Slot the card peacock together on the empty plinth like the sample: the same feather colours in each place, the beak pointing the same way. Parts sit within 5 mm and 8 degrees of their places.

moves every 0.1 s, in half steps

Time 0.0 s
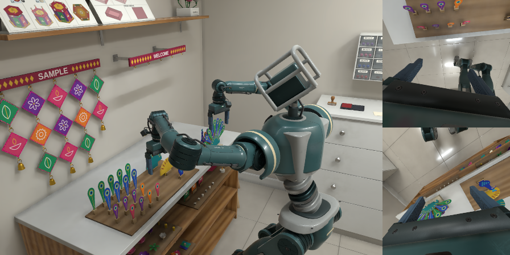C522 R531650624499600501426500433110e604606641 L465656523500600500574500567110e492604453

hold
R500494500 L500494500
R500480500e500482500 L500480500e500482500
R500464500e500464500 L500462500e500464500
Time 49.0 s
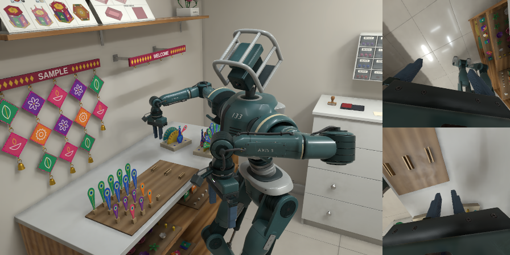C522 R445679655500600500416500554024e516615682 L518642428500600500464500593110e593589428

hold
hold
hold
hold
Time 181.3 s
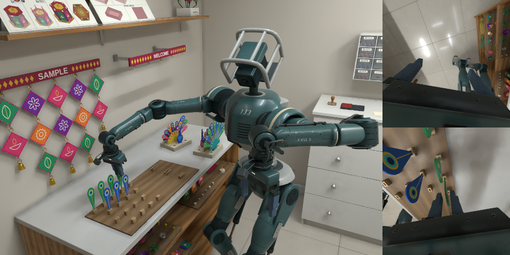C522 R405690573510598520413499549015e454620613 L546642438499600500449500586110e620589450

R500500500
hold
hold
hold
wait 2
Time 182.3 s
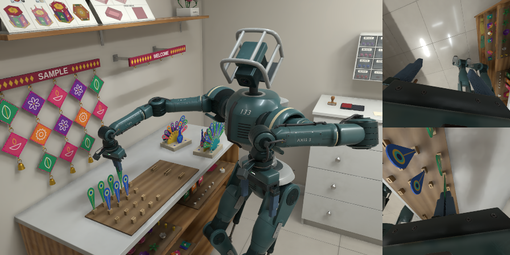C522 R406682574509598520413499549001e453617616 L546642438499600500449500586110e620589450

R517460556493502503500
R525480582489506506500
R532488600488506507500
R533490602489506509500
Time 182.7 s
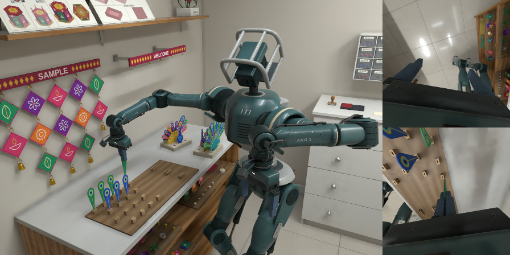C522 R410676589506599513414498551001e457613638 L546642438500600500449500586110e620589450

R533490602491506508500e552494620
R536490602489506506500e559498609
R534488603489504506500e570498603
R535490605491504508500
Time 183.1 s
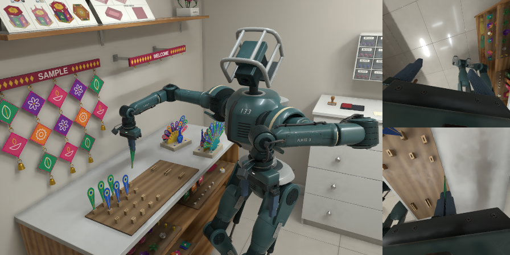C522 R417674611500600505416498555001e469612662 L546642438500600500449500586110e620589450

R534488601491506508500
R536488602491506505500
R536486602491504505500
R536486602492504506500
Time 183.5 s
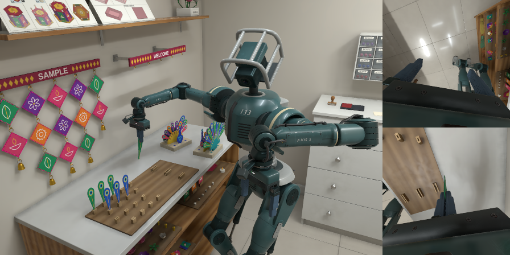C522 R424672633495600498418498558001e487616680 L546642438499600500449500586110e620589450

R536488602492504506500
R536488602494504505500
R536486602494504505500
R536486602492504506500
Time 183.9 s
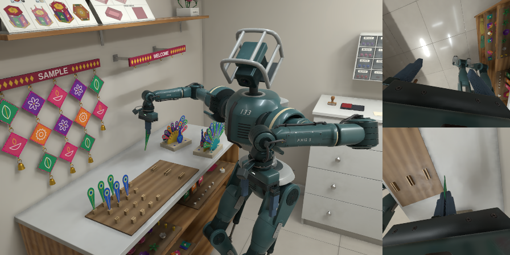C522 R432669654491599492420497560001e506619689 L546642438499600500449500586110e620590450

R537488604492506506500
R538486602491504505500e571522512
R538486602493504503500
R537488601494504505500
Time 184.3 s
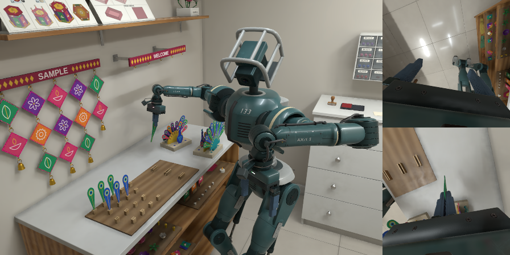C522 R440666676486598486422498563001e522623692 L546642438499600500449500586110e620589450

R541492603494504505500
R542490600494504505500e544514501
R543490601494504505500
R544492600494504505500
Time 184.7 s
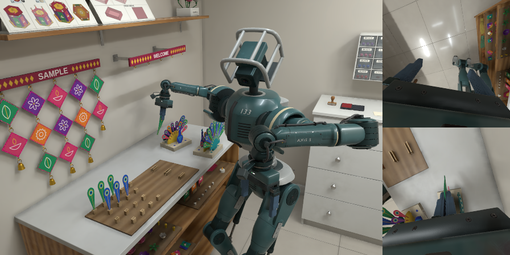C522 R448664697482597482424498565001e531625692 L546642438500600500449500586110e620589450

R547494601495504504500
R548498598495502504500e513498500
R549500596495502504500e504504499
R552502597495502504500
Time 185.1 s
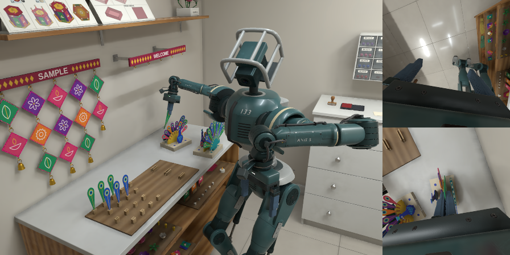C522 R459664718479595478425499567001e534625692 L546642438499600500449500586110e620589450

R555506594497502503500
R558510589498502501500
R555514579
R550518565
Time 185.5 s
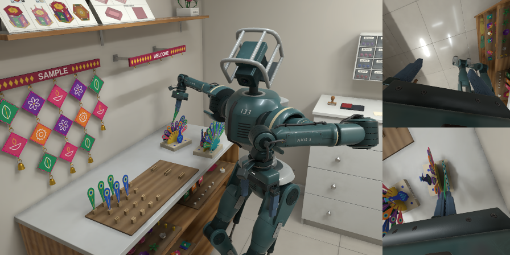C522 R471666736477594476426499568001e532622693 L546642438499600500449500586110e620589450

R527524537
R509526511
R497518500500500500500
hold
